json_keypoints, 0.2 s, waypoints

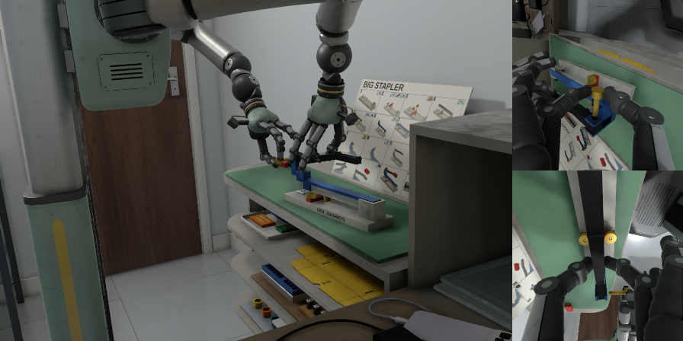R 478 -24 923, -5 19 -98, -96 -29 -1, 8, tips 0 -13 144, 23 83 143, 0 13 146, -23 78 145. L 391 72 905, 12 -70 -70, -22 67 -71, 12, tips 0 16 144, 23 -78 145, 0 -14 146, -23 -77 145. Base. Camera 30 -1125 1203, 24 94 -25, 96 -26 -6
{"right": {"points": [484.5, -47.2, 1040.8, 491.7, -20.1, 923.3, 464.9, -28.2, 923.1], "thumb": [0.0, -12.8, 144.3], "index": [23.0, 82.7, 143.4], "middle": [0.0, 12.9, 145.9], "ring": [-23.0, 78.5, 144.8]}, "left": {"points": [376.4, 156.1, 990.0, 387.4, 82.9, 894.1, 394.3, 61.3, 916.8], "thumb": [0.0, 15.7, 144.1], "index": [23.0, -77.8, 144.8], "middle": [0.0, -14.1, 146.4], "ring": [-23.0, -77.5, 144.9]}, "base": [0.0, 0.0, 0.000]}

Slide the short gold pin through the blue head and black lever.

{"right": {"points": [484.3, -47.2, 1041.0, 487.8, -21.2, 923.5, 468.6, -27.0, 923.3], "thumb": [0.0, 2.7, 137.2], "index": [23.0, 83.0, 143.2], "middle": [0.0, -10.9, 134.6], "ring": [-23.0, 78.7, 144.8]}, "left": {"points": [376.7, 156.4, 990.4, 389.1, 79.2, 898.8, 393.7, 65.5, 913.3], "thumb": [0.0, 3.6, 139.3], "middle": [0.0, 4.3, 138.8], "ring": [-23.0, -78.1, 144.8]}}
